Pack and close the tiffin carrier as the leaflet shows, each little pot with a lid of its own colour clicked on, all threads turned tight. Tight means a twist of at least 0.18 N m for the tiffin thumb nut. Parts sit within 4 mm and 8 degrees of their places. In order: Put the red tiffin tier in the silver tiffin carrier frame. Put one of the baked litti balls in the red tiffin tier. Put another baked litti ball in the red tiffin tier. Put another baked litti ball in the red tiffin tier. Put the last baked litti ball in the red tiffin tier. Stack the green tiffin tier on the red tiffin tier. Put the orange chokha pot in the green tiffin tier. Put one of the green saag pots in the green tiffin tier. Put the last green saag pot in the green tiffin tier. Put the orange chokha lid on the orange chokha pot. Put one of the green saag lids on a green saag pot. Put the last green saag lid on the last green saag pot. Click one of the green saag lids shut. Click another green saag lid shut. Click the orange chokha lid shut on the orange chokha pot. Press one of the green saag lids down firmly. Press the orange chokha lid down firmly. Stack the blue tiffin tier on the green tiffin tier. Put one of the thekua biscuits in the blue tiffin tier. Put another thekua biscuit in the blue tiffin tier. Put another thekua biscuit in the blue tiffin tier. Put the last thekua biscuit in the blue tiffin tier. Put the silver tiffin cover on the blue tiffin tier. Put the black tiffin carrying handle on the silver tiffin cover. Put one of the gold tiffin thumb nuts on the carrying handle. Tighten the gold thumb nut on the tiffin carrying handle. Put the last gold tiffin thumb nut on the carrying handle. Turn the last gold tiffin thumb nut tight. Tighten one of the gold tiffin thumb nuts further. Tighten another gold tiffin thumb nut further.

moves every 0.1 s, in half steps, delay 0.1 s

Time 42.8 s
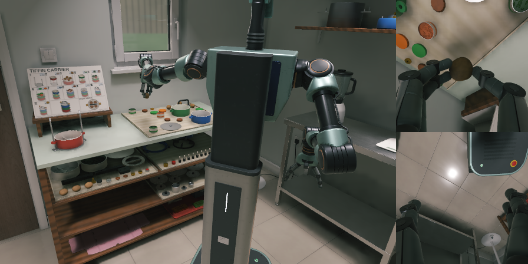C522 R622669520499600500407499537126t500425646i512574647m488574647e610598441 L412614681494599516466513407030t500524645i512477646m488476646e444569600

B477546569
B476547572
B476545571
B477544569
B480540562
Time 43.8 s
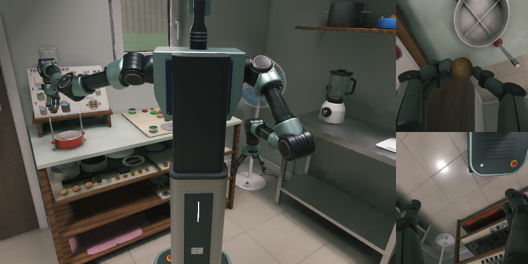C522 R565668539500600500400500495126t500425646i512574647m488574647e588599464 L307615599489599513508514401030t500524645i512477646m488476646e370569536

hold
hold
hold
hold
hold
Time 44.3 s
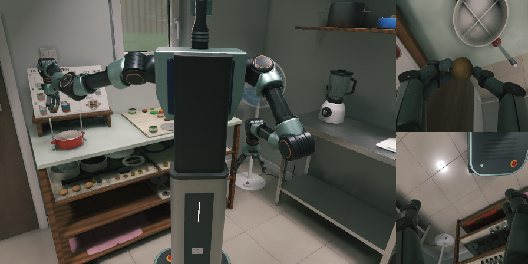C522 R566668540500600500400500495126t500425646i512574647m488574647e587599464 L308615599488599512508513401030t500524645i512477646m488476646e369569536

hold
hold
L517506490
L530520480
L538540470
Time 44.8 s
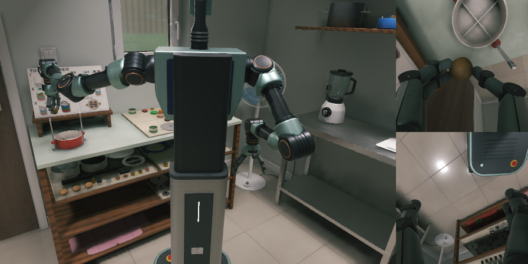C522 R566668540500600500400500495126t500425646i512574647m488574647e587599464 L310616598488599512508513401030t500524645i512477646m488476646e369570533

L539556472
L529570482
L515578493
L507568500
L503552501
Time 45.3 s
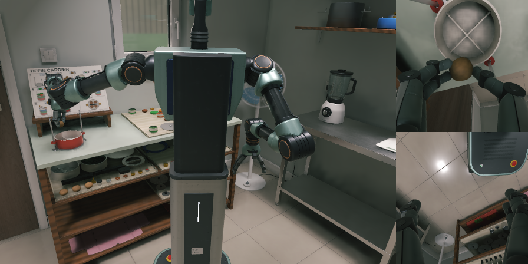C522 R566668539500600500400500495126t500425646i512574647m488574647e587599464 L316635594488599512508513401030t500524645i512477646m488476646e367574520

L502540499
L501538497
L501544497
L501548497
L502544499
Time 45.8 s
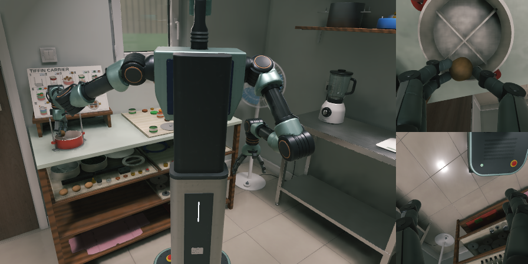C522 R566668539500600500400500495126t500425646i512574647m488574647e587599463 L316648594489599512508513401030t500524645i512477646m488476646e371580523

L500536500
L500520500
hold
hold
L502496496
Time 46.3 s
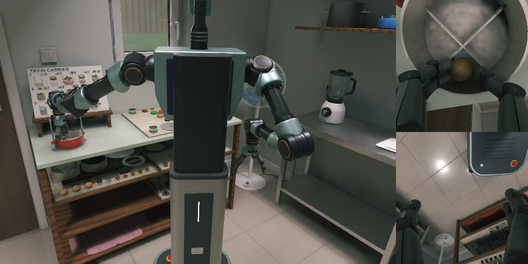C522 R566668539500600500400500495126t500425646i512574647m488574647e587599463 L316655594489599512508513401030t500524645i512477646m488476646e373584527

hold
hold
L499496498
hold
L499496498
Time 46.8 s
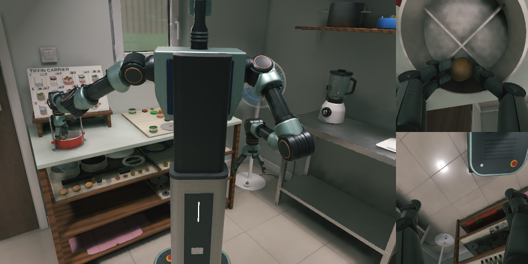C522 R566668539500600500400500495126t500425646i512574647m488574647e587599463 L316655594488599512508513401030t500524645i512477646m488476646e373584526

hold
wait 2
Lt500506500i500501500m500501500
Lt500508500i500501500m500501500
Lt500508500i500501500m500501500
Lt500506500i500499500m500499500
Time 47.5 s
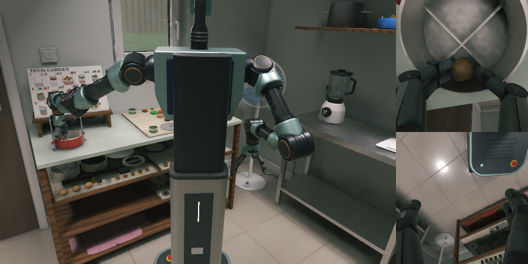C522 R566668539500600500400500495126t500425646i512574647m488574647e587599463 L316655594488599512508513401034t500528645i512478646m488476646e373584527

Lt500503500i500499500m500499500
Lt500499500
Lt500496500
Lt500493501
Lt500493501
L502498499t500496501
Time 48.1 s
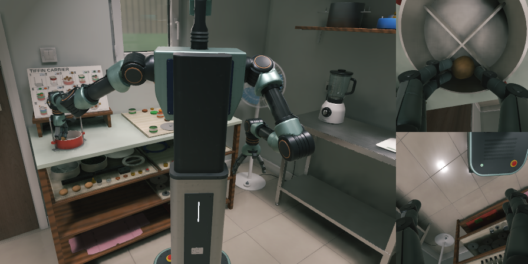C522 R566668539500600500400500495126t500425646i512574647m488574647e587599463 L316655594488599512508513401033t500526645i512477646m488476646e373584527

Lt500501500
Lt500505499
L502494499t500507498
L502474499t500504499
L502446499t500501500
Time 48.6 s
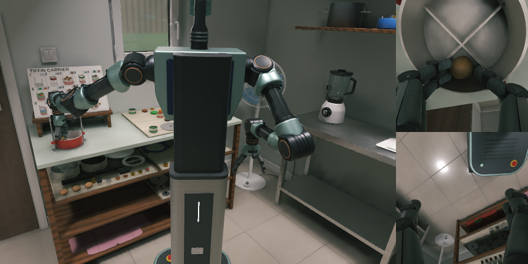C522 R566668539500600500400500495126t500425646i512574647m488574647e587599463 L316653594488599512508513401036t500529644i512477646m488476646e373583526

L502414499
L503392498
L503376498t500500501
L503374498
L502382499
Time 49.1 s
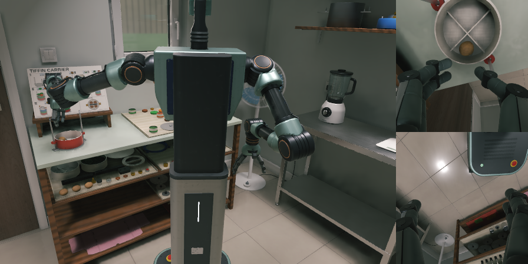C522 R566668539500600500400500495126t500425646i512574647m488574647e587599463 L316628594488599512508513401035t500528645i512477646m488476646e367573520

L504404500
L505438501
L511472507500496500500
L534494526500490500500
L560504545500484500500
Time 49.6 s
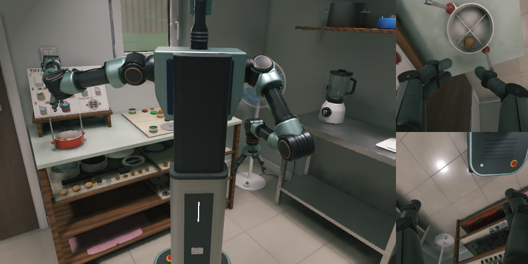C522 R566668539500600500400500495126t500425646i512574647m488574647e587599463 L318610595488599512510513401035t500529645i512477646m488476646e364564519

L579516562500478500500
L589528570500474500500
L586546569500474500500
L578558560500478500500
L559554544500484500500
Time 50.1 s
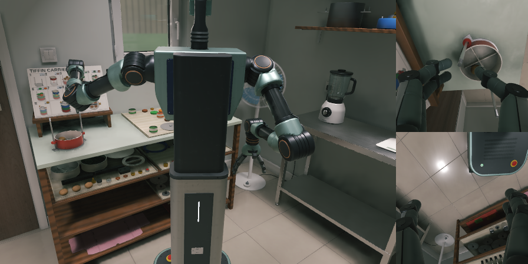C522 R566668539500600500400500495126t500425646i512574647m488574647e587599463 L339619613486599509531513406035t500529645i512477646m488476646e373580534

L537538527500490500500
L521520511501494502500
L507504500501498502500
hold
hold
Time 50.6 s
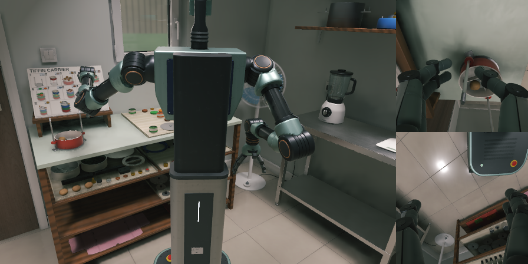C522 R566668539500600500400500495126t500425646i512574647m488574647e587599463 L346626618485599508538513408035t500529645i512477646m488476646e381588540

hold
L502498499
hold
L499498498
hold
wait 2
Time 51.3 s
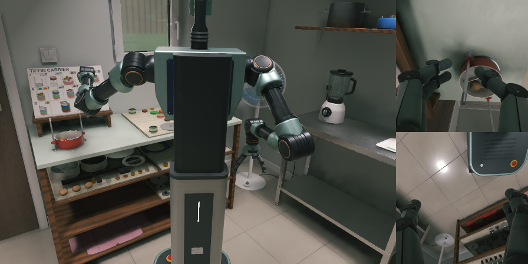C522 R566668539500600500400500495126t500425646i512574647m488574647e587599463 L345627618485599508538513408035t500529645i512477646m488476646e381588541

B503500498
B510499490
B522497479
B533496468
B543495459
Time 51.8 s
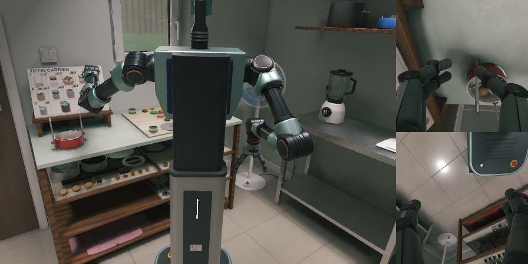C522 R568668542500600501400500499126t500425646i512574647m488574647e586599465 L351626629486598510534514407035t500529645i512477646m488476646e383588549

B551493452
B558492446
L504498500 B562491441
B565490437
B564490438
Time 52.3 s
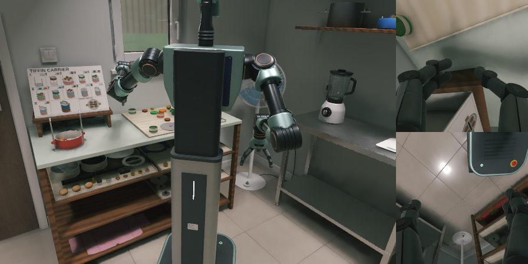C522 R582668561500600500402500521126t500425646i512574647m488574647e582599482 L390627695488599512512513402035t500529645i512477646m488476646e404588611

B564491438
B558492444
B553492448
B544494457
B536495465
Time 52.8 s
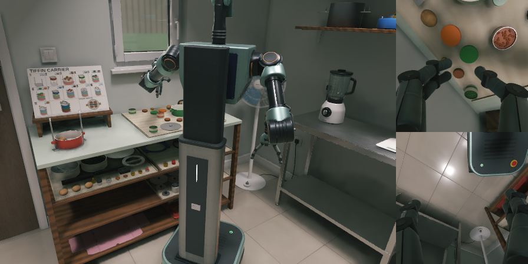C522 R597669573500600500408500540126t500425646i512574647m488574647e582599494 L434627741490599513493513401035t500529645i512477646m488476646e429588652

B526497475
B514498486
L497496495
hold
hold
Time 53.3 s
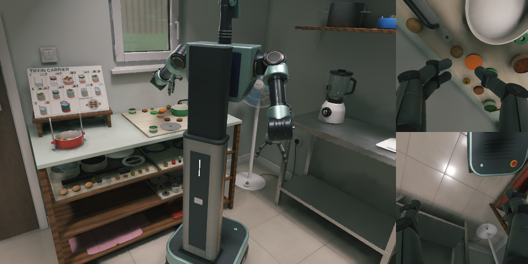C522 R602668576500600500411500545126t500425646i512574647m488574647e582598499 L451627754491599514487513402035t500529645i512477646m488476646e442588669

hold
hold
hold
hold
hold
